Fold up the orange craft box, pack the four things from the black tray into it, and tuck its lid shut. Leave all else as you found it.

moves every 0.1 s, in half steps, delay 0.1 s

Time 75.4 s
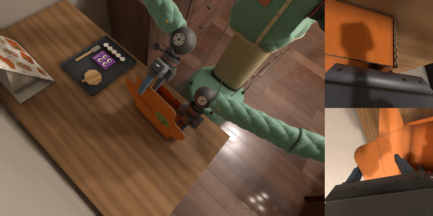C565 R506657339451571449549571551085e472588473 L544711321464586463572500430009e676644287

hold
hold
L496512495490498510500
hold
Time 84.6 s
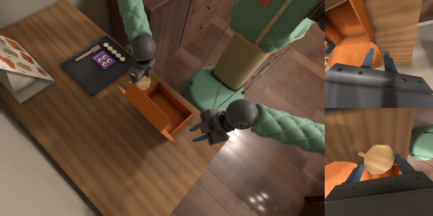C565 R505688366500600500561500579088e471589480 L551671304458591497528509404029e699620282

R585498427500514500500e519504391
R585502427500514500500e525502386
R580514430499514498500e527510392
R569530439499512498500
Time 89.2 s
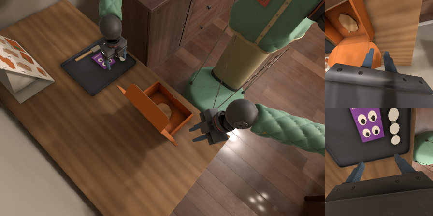C565 R464697402501600500567500574087e470597521 L551671304458591497528509404029e699620282

R423522567
R438516554e504510522
R453512540
R477502520500498500500
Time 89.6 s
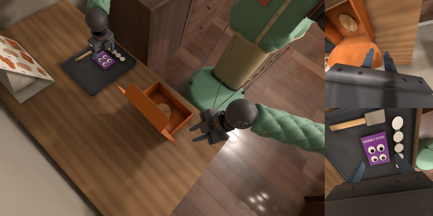C565 R450702414500600500567500574084e472600530 L551671304458591497528509404029e699620282

R493498508
hold
hold
hold
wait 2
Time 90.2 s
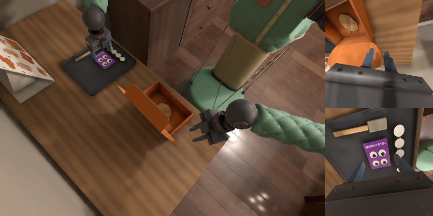C565 R449702415500600500566500575084e472601531 L551671304458591497528509404029e699620282

hold
R506496498
hold
hold
hold
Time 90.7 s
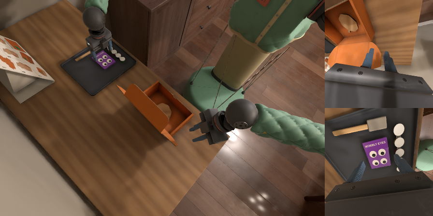C565 R449702414500600500566500575084e472601531 L551671304458591497528509404029e699620282

R503518498
R504538495
R502546496
R502538499500500503500
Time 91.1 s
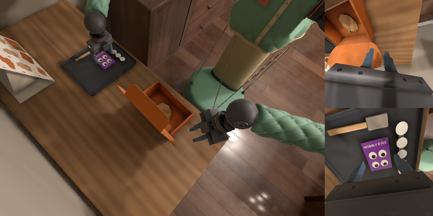C565 R449709414501600500566499575084e471603528 L551671304458591497528509404029e699620282

R503526500
R503510500
R503502500500500500500
R503498500
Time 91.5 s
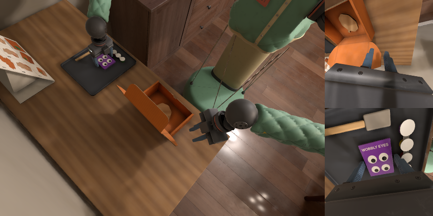C565 R449713414500600500566500575084e471604527 L551671304458591497528509404029e699620282

hold
R503496500500500500485
hold
hold
hold
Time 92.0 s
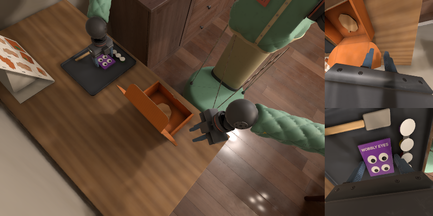C565 R449713414500600500566500575074e471605527 L551671304458591497528509404029e699620282

hold
hold
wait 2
R505470496e498488487
R511444492e499480488
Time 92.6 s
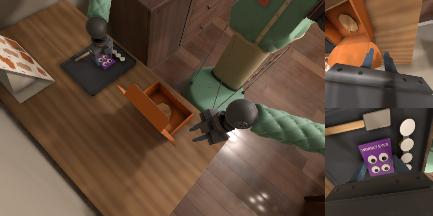C565 R449712413500600500566500575073e471604527 L551671304458591497528509404029e699620282

R532426473e497474480
R556428458e494476462
R573440441500502500500e491478444
R583460433e489482428
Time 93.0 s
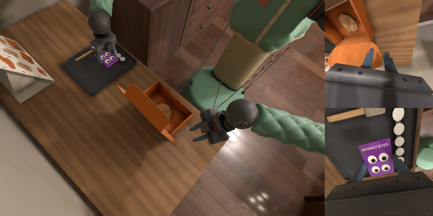C565 R459698405500600500567500574073e471598524 L551671304458591497528509404029e699620282

R586468431500502500500e489484418
R589468431500502500500e491482414
R589468431e493486413
R587470430500502500500e494486412
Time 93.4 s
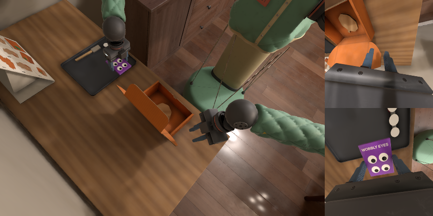C565 R476692391499600500568500574073e469594510 L551671304458591497528509404029e699620282

R587474430e496488408
R589478429500502500500e500486400
R588484427e504490398
R587490425499502498500e507494395
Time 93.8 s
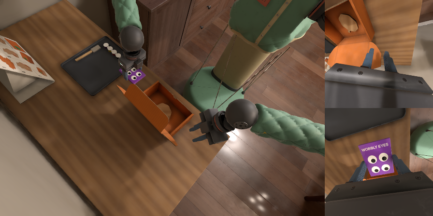C565 R494688376499600500569500573073e469590493 L551671304458591497528509404029e699620282

R587494425499502498500e510498390
R584496425e513500393
R585496424500502500500e518502390
R585500424e522508386
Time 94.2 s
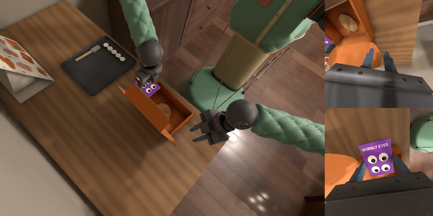C565 R511688360500600500570500572073e472588472 L551671304458591497528509404029e699620282

R582508426500502500500e526510388
R577520433498502501500e526518398
R553542451e520536420
R531566472e515548439
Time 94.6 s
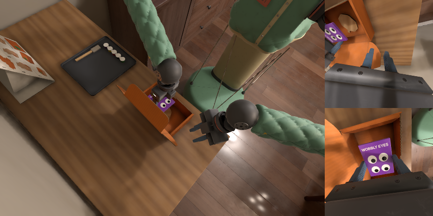C565 R526693346499600501571500571073e477590453 L552671303458591497528510404029e699620282

R509580488e507556460
R500576497e506552468
R498558501e505540476
R500538503500500500510
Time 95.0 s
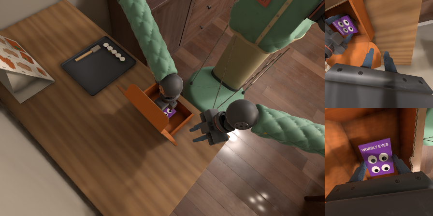C565 R528708344499600500571500571073e478599447 L551671304458591497528509404029e699620282

R500514503500500500509
R500504503
R500498503
hold
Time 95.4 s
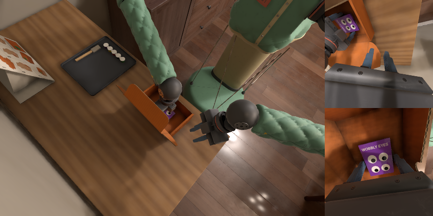C565 R528711344499600501571500571082e478600446 L552671303458591497528510404029e699620282

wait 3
R498498504
R496498505
hold
hold
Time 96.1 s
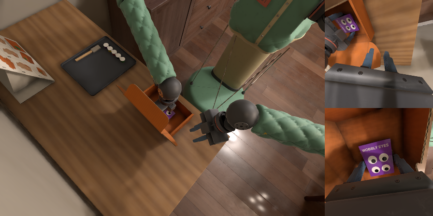C565 R527711344499600501571500571082e478600447 L552671303458591497528510404029e699620282

hold
R502472503
R501442504
R498412507e498462517
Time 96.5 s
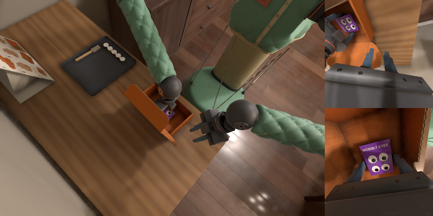C565 R527706344500600501571500571082e477598448 L552671303458591497528510404029e699620282

R492398513500502500496e496454525
R476414528500512500500e489464543
R455440546500524500492e483480560
R435472563499532498500e479494573
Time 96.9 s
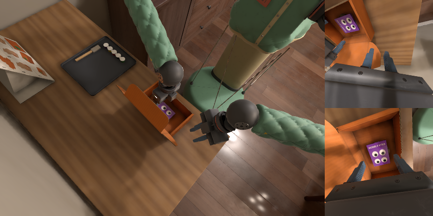C565 R522689349499600500576500565074e475588458 L552671304458591497528510404029e699620282

R425488573500536500495e478502581
R420498580500540500500e479508588
R423500580500538500495e484510582
R420500577500538500500e487512580
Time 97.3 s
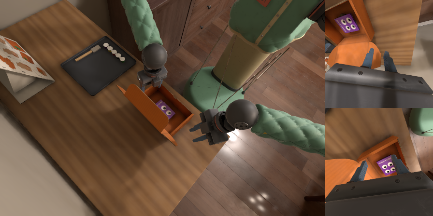C565 R506688365500600500591500542064e471588478 L551671304458591497528509404029e699620282

R421500574502538499496e489516578
R421504571502538499500e492514573
R418508571501538502495
R416510568501538502500
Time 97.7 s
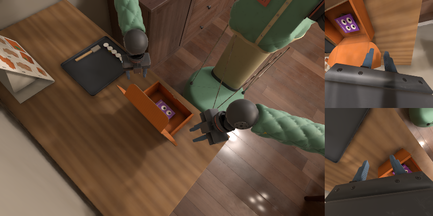C565 R489689380500600500599500516055e469590497 L551671304458591497528509404029e699620282

R413512565500538500496e499520558
R412514563500538500500e501516554
R412514563501538502495e501518552
R414514562501538502500e502518546
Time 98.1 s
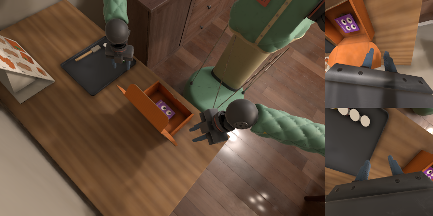C565 R471693393500600500599500489046e470593512 L551671304458591497528509404029e699620282

R412516563500538500495e503520540
R411516561500540500500e503520538
R413514560501538502496e503518530
R414514562501538502500
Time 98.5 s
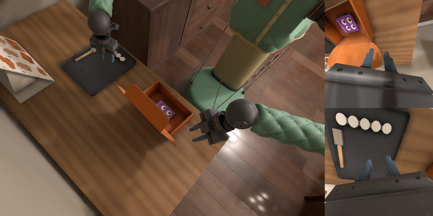C565 R453697405501600500592500462037e471597523 L551671304458591497528509404029e699620282

R414516562501538502495e503538530
R415516561500538500500
R417514559498536501500
R430510550500532503500
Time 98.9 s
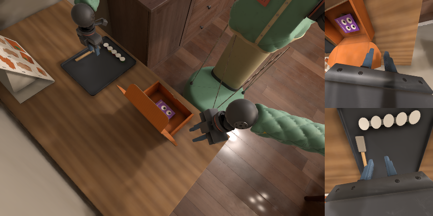C565 R435701418501600500579499438032e472603532 L551671304458591497528509404029e699620282

R447508539501524502500
R474500519501512502500
R490496507500504500497
hold
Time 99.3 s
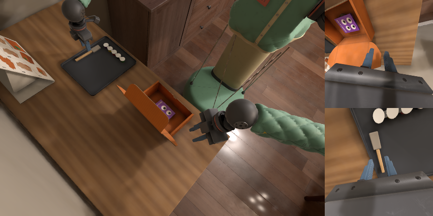C565 R427702423501600500571500430032e473604534 L551671304458591497528509404029e699620282

hold
hold
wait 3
R506494498
R508494497
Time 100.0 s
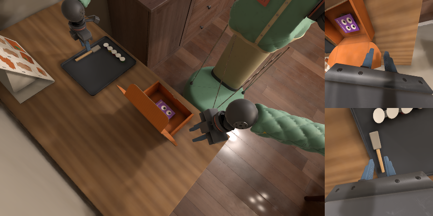C565 R427702423501600500571500430029e473604534 L551671304458591497528509404029e699620282

hold
hold
hold
R500520500e492506473
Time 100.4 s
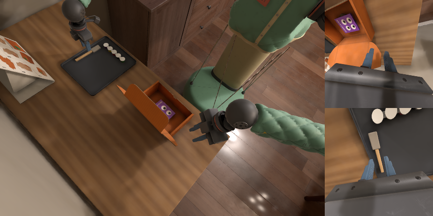C565 R428702423501600500571500430029e473604534 L551671304458591497528509404029e699620282

R499542498500500503500e491512467
R499548498e490512463
R500538500
R503524500
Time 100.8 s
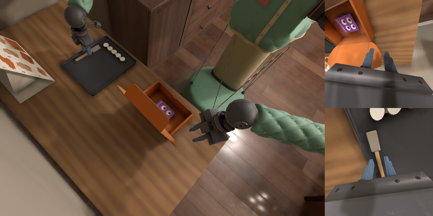C565 R427711422500600500571500430029e472606531 L551671304458591497528509404029e699620282

R504510499
R503502500
hold
hold
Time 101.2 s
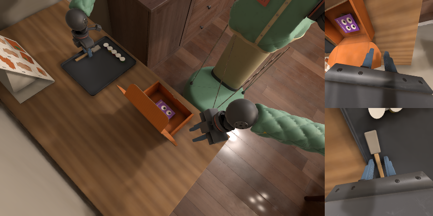C565 R427713422500600500571500430029e472607531 L551671304458591497528509404029e699620282

R503496500500500500478
hold
hold
hold
hold
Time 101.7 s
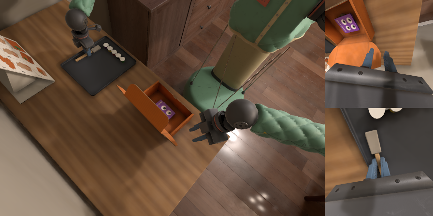C565 R427713422500600500571500430011e472607531 L551671304458591497528509404029e699620282

hold
R506468498
R514442492
R534428479500490500500
R557436465500478500500e495482476
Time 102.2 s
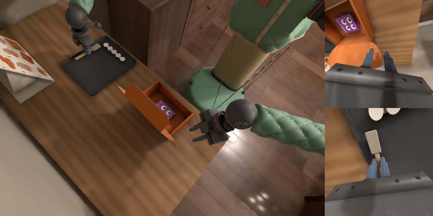C565 R429706421500600500572500430011e472605533 L551671304458591497528509404029e699620282

R579452451500468500500e493478468
R591468445500464500500
R597476443502462499500
R598476444502460499500e489488446
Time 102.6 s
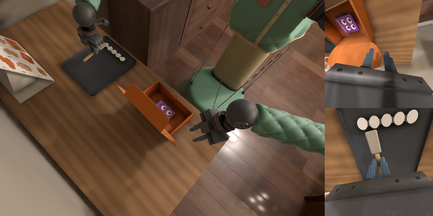C565 R445698411499600500586501449011e471601528 L551671304458591497528509404029e699620282

R597476446500462500500e490486443
R600476443500460500500e489488436
R598478444499460498500e491490437
R597478443499460498500e491488432
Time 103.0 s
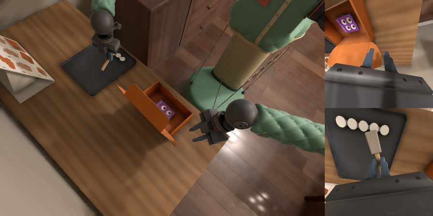C565 R464694399499600500597501475011e470598519 L551671304458591497528509404029e699620282

R595478444500462500500e492490426
R596478441500462500500e493490420
R597482440500460500500e495488414
R596484438500460500500e498488407
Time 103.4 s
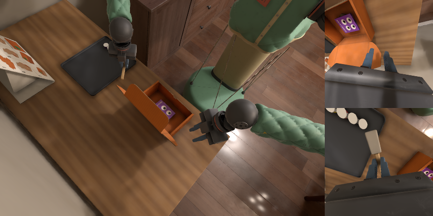C565 R484690387499600500600501503011e469594505 L551671304458591497528509404029e699620282

R592486436500462500500e500494403
R588490434500462500500e502500402
R587496433499462498500e507498395
R589498429499460498500
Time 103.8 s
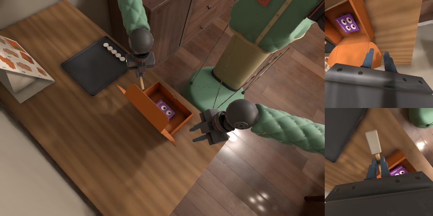C565 R502688374499600500595501530011e469592487 L551671304458591497528509404029e699620282

R589496429500460500500
R589498429500460500500e520506386
R586502431500462500500e522508392
R579508436499462498500e523512400
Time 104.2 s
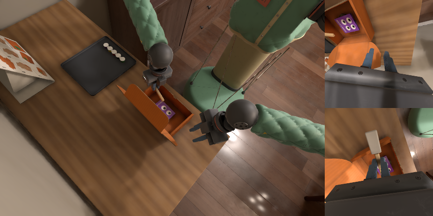C565 R520688359500600500583500556011e473592466 L551671304458591497528509404029e699620282

R560530450499470498500
R542552466498482501500
R522572483498492501500
R509576496e506548468
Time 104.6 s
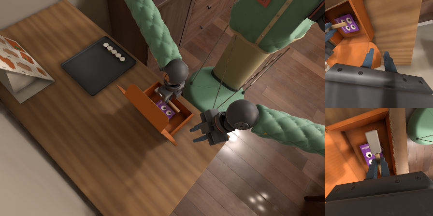C565 R532696349499600500571500570011e476597452 L552671303458591497528510404029e699620282

R500560503
R500538503500500500510
R500518503500500500508
hold
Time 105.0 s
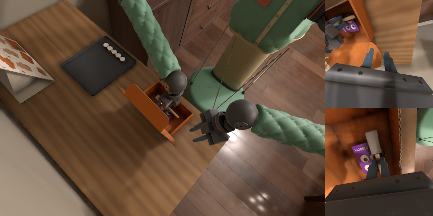C565 R532708348500600500571500571011e476602450 L552671304458591497528509404029e699620282

R500496503
hold
hold
hold
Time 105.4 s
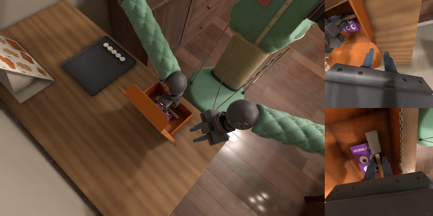C565 R532708348500600500571500571019e476602450 L552671303458591497528510404029e699620282

hold
R500498503
R496498505
hold
R498498504
hold
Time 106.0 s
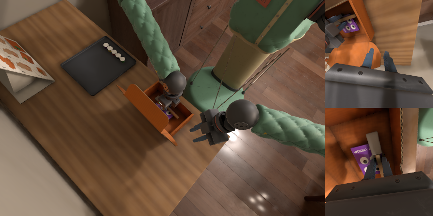C565 R531709349500600500571500571019e476602451 L552671304458591497528510404029e699620282

hold
R501470502
R500438503e499478506
R491410512e497456520
R478404524500500500504
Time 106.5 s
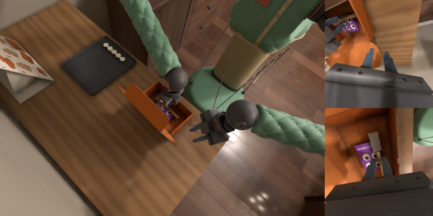C565 R531698349499600500571500571019e476596454 L552671303458591497528510404029e699619282

R453426545
R429458565500500500507e478492584
R415488581502498499500e476502598
R414496582e480508594
